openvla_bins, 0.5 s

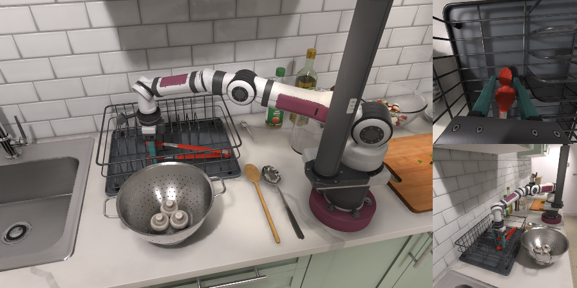R -199 38 988, -1 78 63, -4 -63 78, 39. Camera 1600, -1 -78 -63

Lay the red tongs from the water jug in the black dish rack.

129 137 96 128 128 128 124
